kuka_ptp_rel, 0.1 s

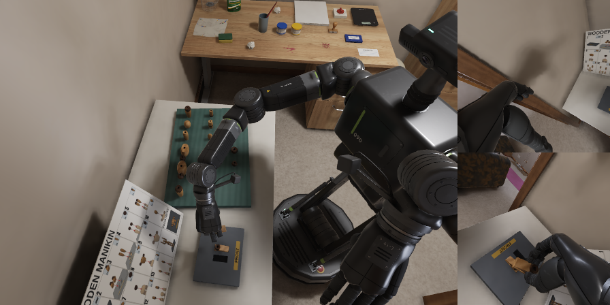R joints 74 18 -79 58 101 -58 -45, 579 -21 134, 0 4 -100, 25 97 4, 14, tips 15 29 124, 23 58 125, 6 59 125, -10 43 56, -22 42 51. L joints 124 47 -79 99 81 -115 74, 434 265 527, 0 0 -100, -87 -50 0, 96, tips 15 12 123, 21 -106 124, 4 -106 125, -13 -107 122, -28 -104 102. Torso joints 385. Base. Camera 649 271 1050, -22 -51 -83, -91 41 -1

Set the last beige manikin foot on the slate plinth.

R: PTP_REL {A1 0.06, A2 -2.09, A3 -2.25, A4 -1.16, A5 -2.66, A6 3.65, A7 5.61}
R: GRIP(0.1)
L: PTP_REL {A1 -0.06, A2 0.05, A3 -0.01, A4 0.10, A5 -0.01, A6 0.04, A7 0.06}
